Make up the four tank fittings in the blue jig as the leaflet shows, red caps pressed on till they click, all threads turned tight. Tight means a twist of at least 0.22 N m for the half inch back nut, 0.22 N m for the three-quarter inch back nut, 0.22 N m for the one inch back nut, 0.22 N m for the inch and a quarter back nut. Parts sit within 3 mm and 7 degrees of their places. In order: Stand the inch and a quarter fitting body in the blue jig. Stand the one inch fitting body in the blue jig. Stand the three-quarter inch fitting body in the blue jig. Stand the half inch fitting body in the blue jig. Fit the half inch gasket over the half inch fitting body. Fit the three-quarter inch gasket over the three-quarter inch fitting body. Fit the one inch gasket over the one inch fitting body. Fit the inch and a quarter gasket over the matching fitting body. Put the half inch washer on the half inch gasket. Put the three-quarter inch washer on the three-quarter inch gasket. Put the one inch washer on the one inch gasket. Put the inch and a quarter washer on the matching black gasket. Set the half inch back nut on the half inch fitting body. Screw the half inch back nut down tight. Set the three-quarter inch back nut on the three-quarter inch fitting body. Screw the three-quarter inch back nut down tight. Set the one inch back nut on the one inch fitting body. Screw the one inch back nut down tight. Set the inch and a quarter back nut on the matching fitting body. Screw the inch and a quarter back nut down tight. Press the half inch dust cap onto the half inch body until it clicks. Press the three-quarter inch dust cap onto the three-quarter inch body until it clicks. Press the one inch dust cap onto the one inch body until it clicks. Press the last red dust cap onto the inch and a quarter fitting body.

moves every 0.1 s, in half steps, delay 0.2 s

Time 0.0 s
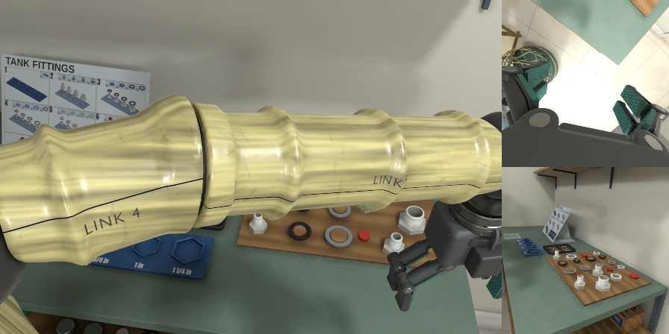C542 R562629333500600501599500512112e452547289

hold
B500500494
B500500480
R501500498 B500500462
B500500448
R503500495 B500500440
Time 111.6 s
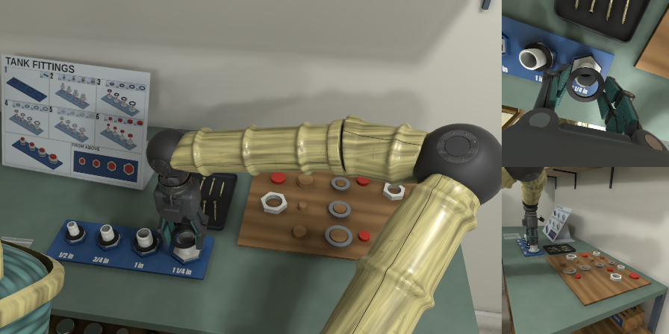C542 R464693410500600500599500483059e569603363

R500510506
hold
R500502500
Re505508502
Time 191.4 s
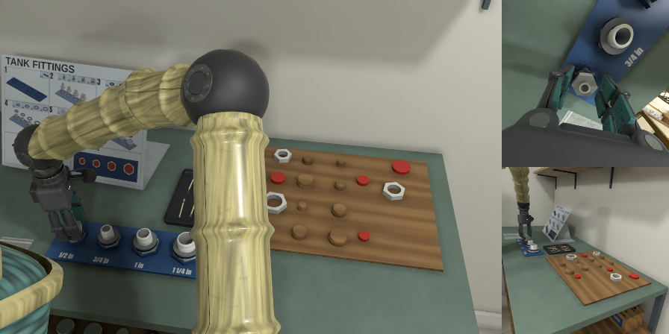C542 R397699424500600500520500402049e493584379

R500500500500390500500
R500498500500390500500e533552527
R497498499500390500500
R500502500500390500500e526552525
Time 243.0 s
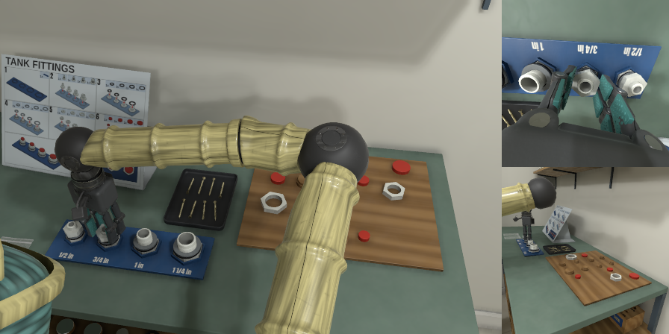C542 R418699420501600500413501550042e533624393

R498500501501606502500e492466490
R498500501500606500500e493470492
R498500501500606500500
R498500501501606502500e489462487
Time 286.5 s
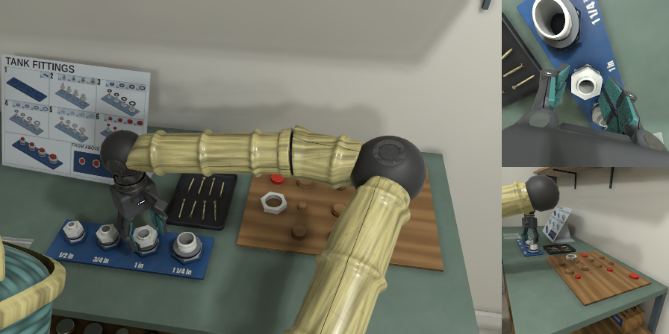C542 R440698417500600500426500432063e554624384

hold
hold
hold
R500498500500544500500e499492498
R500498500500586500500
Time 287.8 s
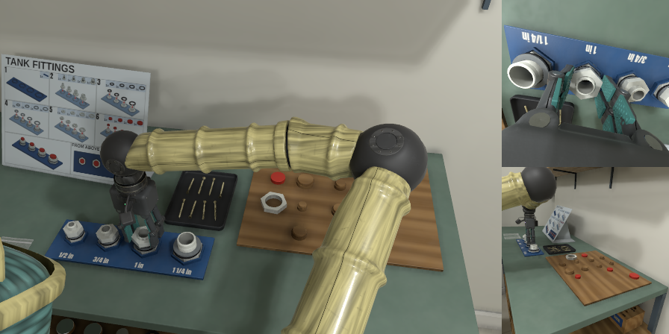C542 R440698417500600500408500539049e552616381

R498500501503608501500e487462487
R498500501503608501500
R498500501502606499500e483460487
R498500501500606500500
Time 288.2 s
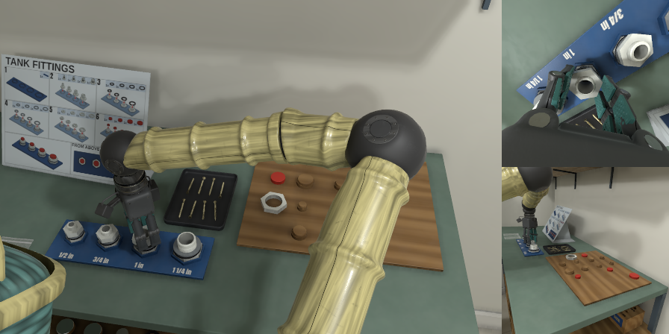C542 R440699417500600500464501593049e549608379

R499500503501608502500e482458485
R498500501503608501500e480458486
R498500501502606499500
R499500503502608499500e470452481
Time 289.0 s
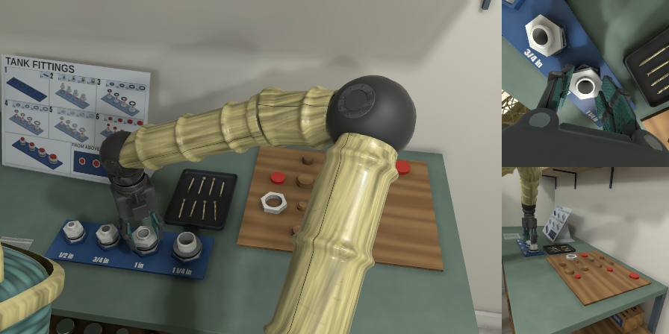C542 R440698417500600500595500532049e538589372

R500502500499614498500e444444473
R500502500499618498500
R500502500499618498500e431442467
R500502500499618498500e429446467
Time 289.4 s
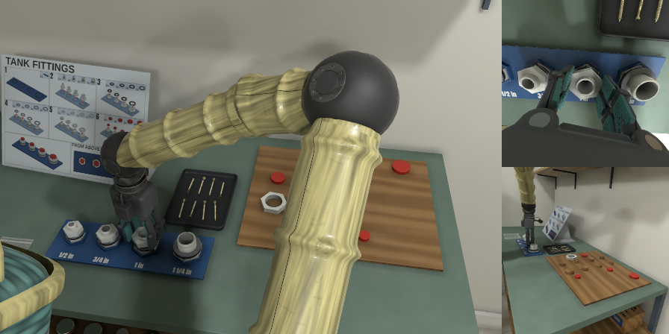C542 R440698417500600500587500450049e529577367

R502504499499618498500e422448463
R502504499499618498500e415450462
R502504499499618498500e409454462
R502504499499612498500e409460462
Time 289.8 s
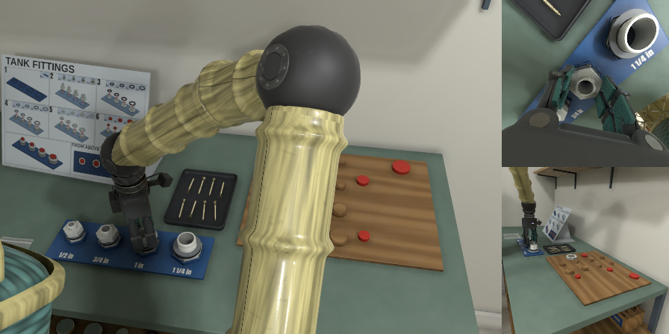C542 R440698417499600500516500401049e513565359

R502504499499572498500
R502504499501528496500
hold
hold
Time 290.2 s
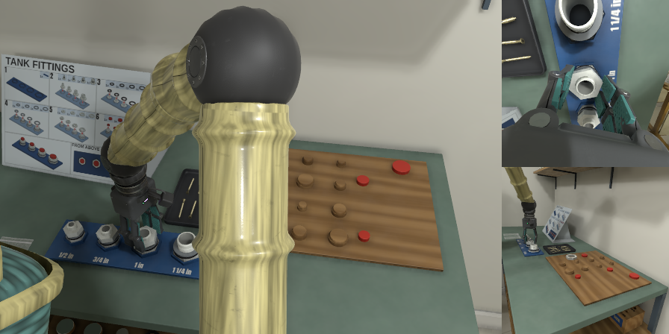C542 R440698417499600500445500417049e497557352

R500500500500500500500
hold
hold
hold
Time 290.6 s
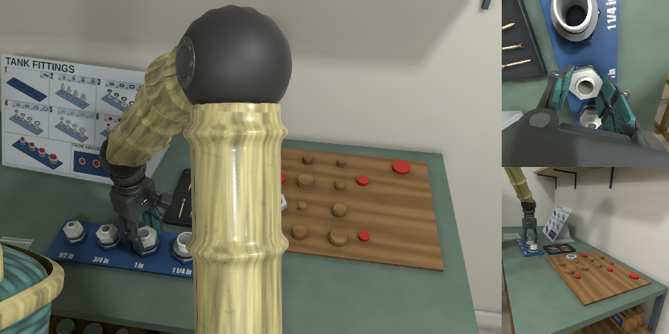C542 R440698417500600500442500419049e496557351

R500500500500500500500
hold
hold
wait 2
R500500500500500500514
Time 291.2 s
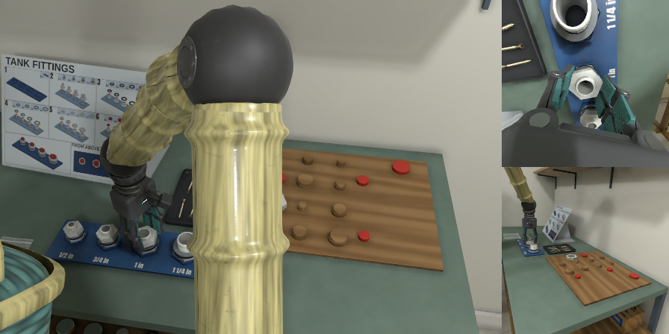C542 R440698417499600500442500419049e496557351

hold
hold
hold
R499500498499472498500
R501502497499428498500e553522526
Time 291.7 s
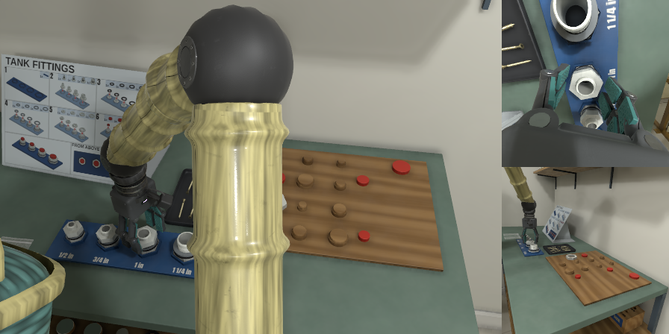C542 R440698417499600500442500419063e496557351

R502502499500398500500
R503502501500390500500e586544540
R500500500500388500500
R498500501500388500500e579552538
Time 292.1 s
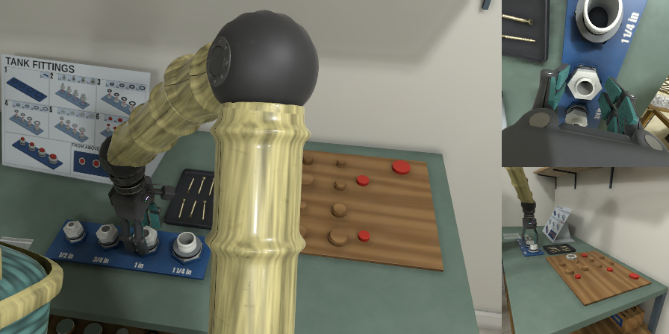C542 R440699417500600500484500401063e505561356

R500500500498390501500
R500500500498390501500e567556534
R498498501500390500500e562558532
R498498501500388500500
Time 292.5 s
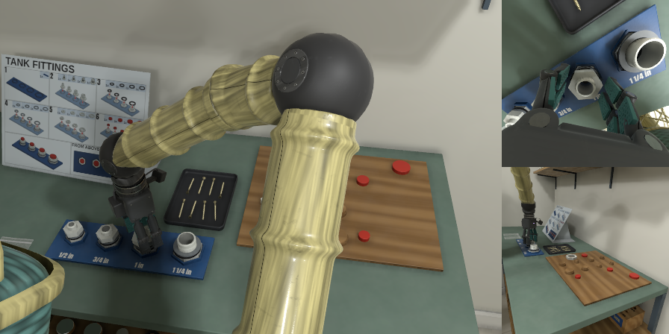C542 R440699417500600500562500422063e522572364

R500500500500388500500e550556527
R499500498500390500500e547556526
R499500498500390500500e542556524
R500500500500390500500
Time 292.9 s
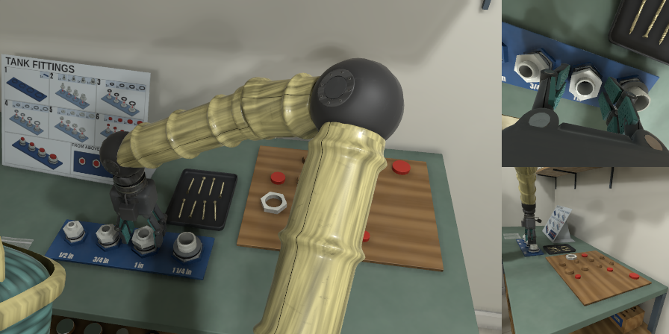C542 R440699417500600500600500494063e534584370

R500500500500390500500e531550521
R500500500500392500500e528550520
R500502500500394500500e525548517
R498500501500394500500e520546516
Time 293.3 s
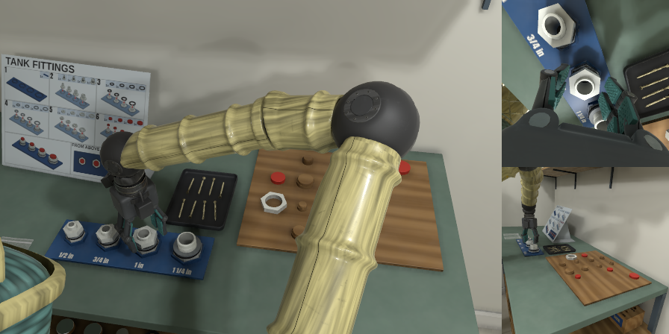C542 R440699417500600500572500570063e543595375

R498498501500394500500
R500500500500394500500e517540513
R499500498500394500500e517542513
R500500500500394500500e515540512
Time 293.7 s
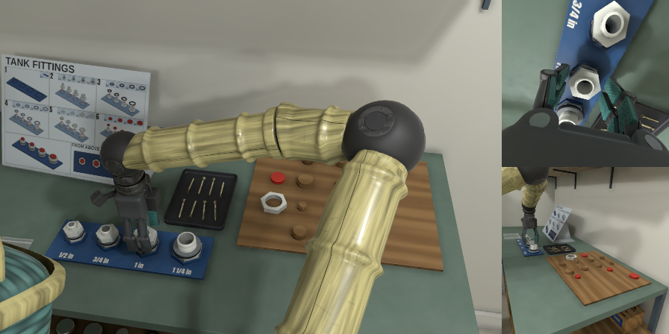C542 R440699417500600500500500600063e547604378

R500500500502394499500e512538511
R498500501502394499500
R500500500500394500500e510534509
R499500498499394498500e510538511
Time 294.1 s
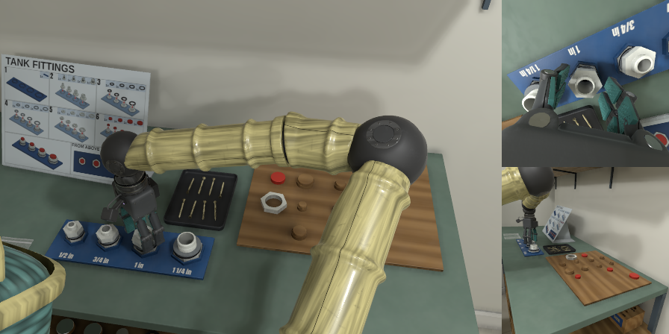C542 R440699417500600500428500569063e551613381

R500502500499394498500
R498500501500394500500e507530508
R500498500500394500500e509534507
R500500500500394500500
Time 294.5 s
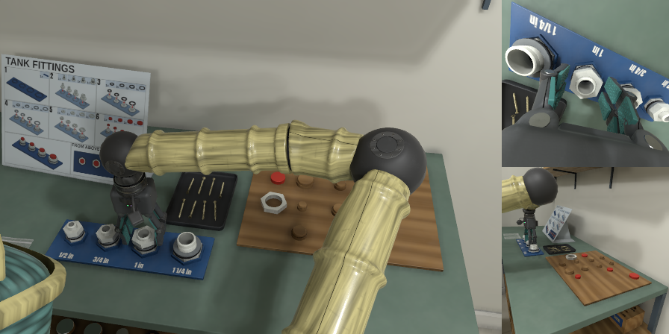C542 R440699417500600500400500497063e553620383

R500500500500396500481e506526504
R497500499500426500500
R500502500500468500500
hold
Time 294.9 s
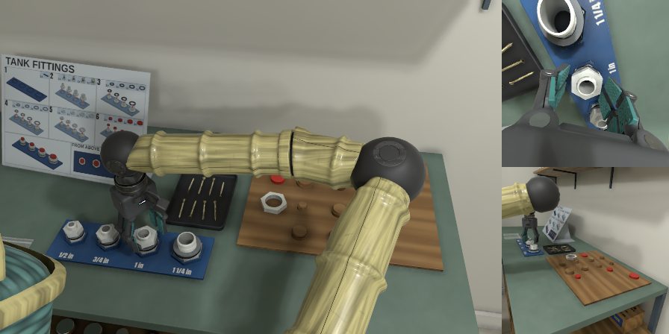C542 R440699417500600500432500427062e554626384

hold
hold
R500498500500544500500e497490499
R499498498500586500500e494478496
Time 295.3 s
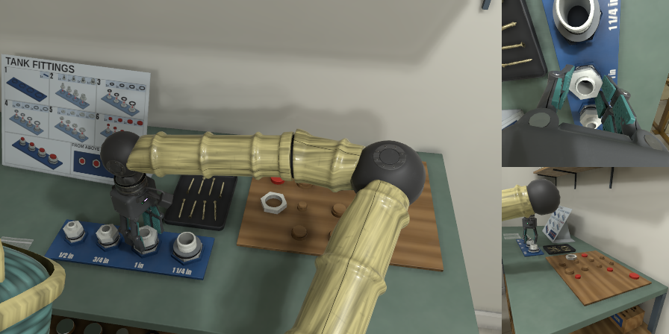C542 R440699417500600500443500418049e554627384

R499498498500602500500e494474494
R498500501500602500500
R498500501500602500500e492470494
R498500501500602500500e494474494
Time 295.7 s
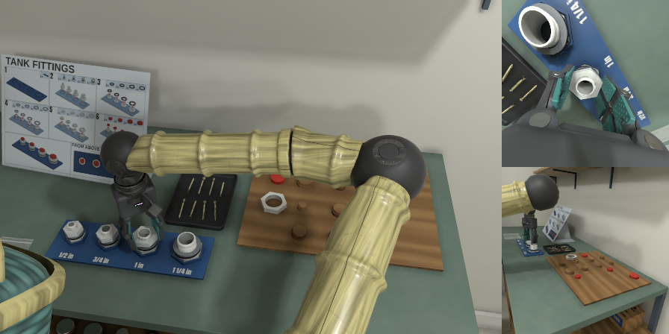C542 R440699417500600500406500465049e554624383

R498500501502604499500e494474494
R498498501503604501500
R498498501501606502500e490466491
R498500501501608502500
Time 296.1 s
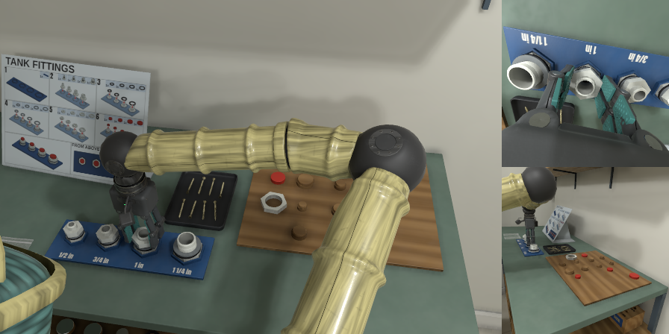C542 R440699417501600500408501540049e552618382

R498500501501608502500e488464489
R498500501502606499500e486466490
R498500501502606499500
R498500501502608499500e483458487
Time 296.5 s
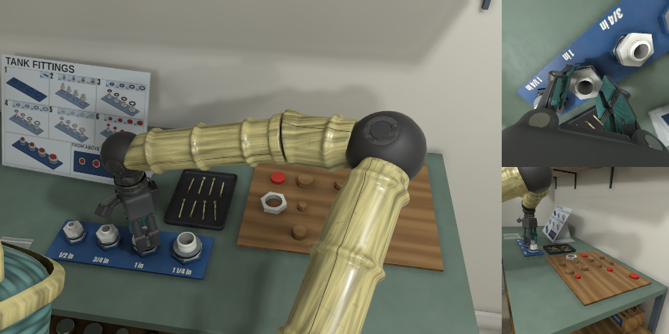C542 R440699417500600499465501594049e550610380

R499500503502608499500
R499500503501606502500e480458486
R499500503503608501500e478458484
R498500501502608499500
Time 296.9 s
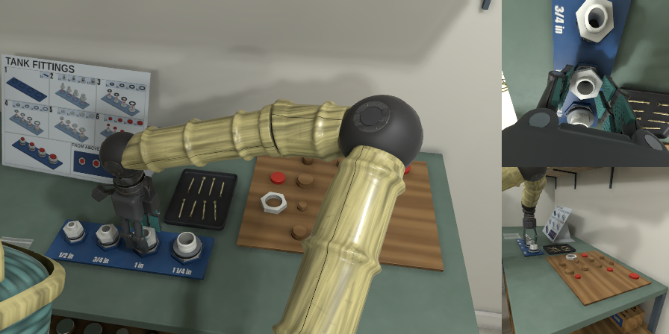C542 R440699416500600499543500590049e545601377

R501500502502610499500e468450479
R501502502502612499500
R501502502502612499500e461448478
R500502500500612500500
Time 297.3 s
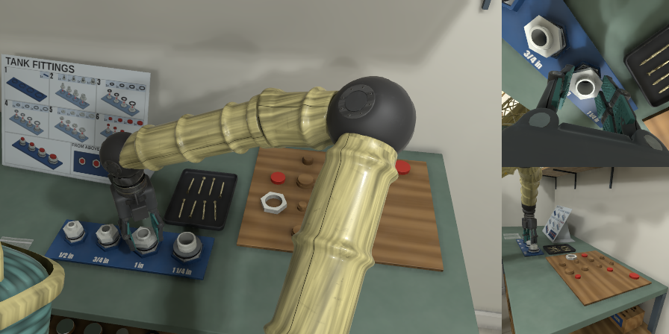C542 R440699417500600500595500530049e540591373

R500502500499614498500e448444473
R500502500499616498500e442442472
R500502500501618497500e435440470
R500502500499618498500
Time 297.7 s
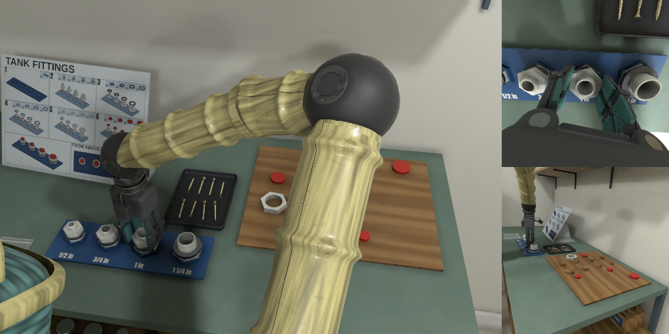C542 R440699417500600500585500448049e531580368

R502504499499618498500e422444463
R502504499499618498500e419448462
R502504499499618498500e413452462
R502504499499612498500e411458463
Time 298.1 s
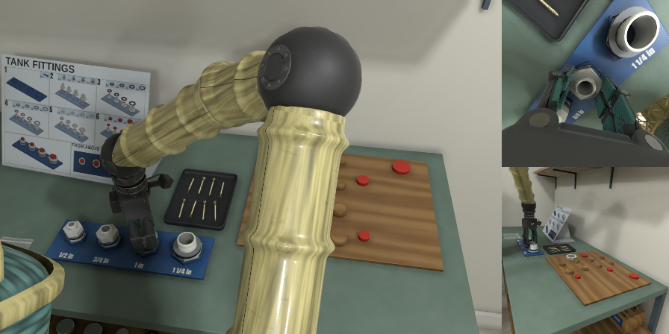C542 R440699417499600500514500401049e516567361

R501504497499574498500
hold
R502502499499504498500
hold
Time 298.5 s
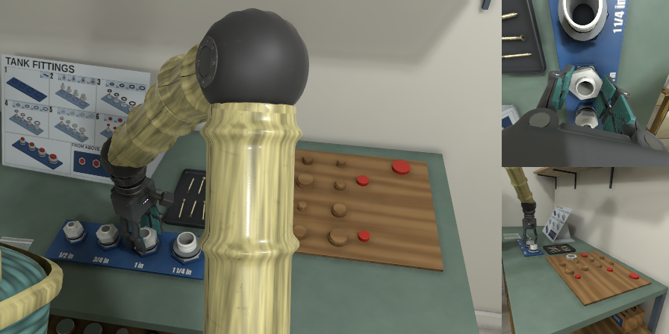C542 R440699417499600501450500413049e500559354

R500500500500500500500
hold
hold
hold
R500500500500498500514
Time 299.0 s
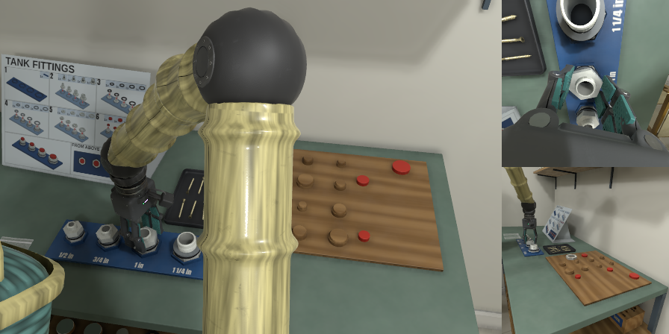C542 R440699417499600500449500414049e500558353

hold
R500500500500500500500
hold
R499500498500498500500
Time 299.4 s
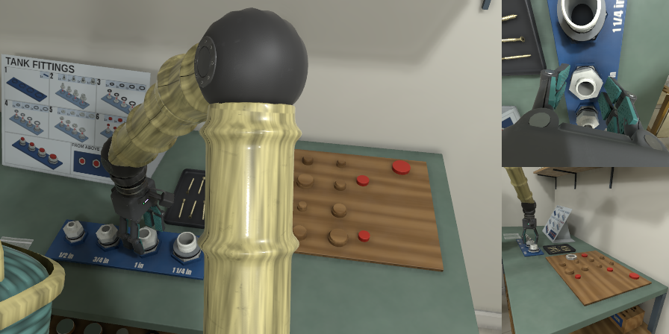C542 R440699417499600500450500413063e500559353

R499500498499464498500
R499502498499418498500e558530528
R500502500500392500500
R503500501500386500500e586550540
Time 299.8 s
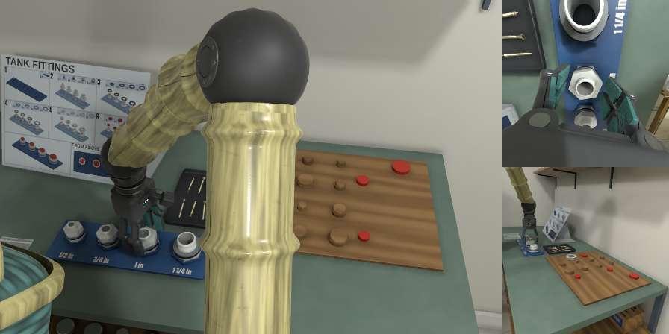C542 R440699417500600500459500409063e501559354

R500498500500384500500
R498500501500384500500e577556539
R498500501500384500500
R500500500500384500500e562560534
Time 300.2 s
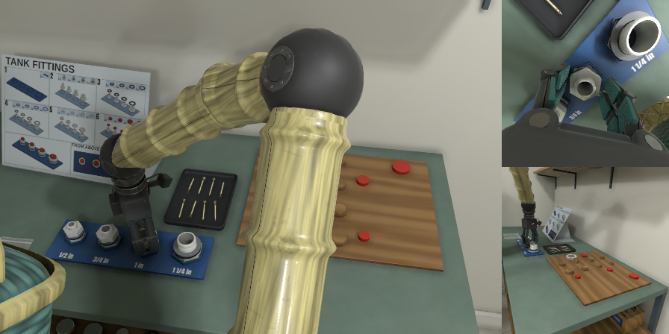C542 R440699417500600500541500409063e519569362

R499500498500386500500e559562530
R500500500500388500500
R500500500500390500500e543554525
R498500501499390498500e540554524
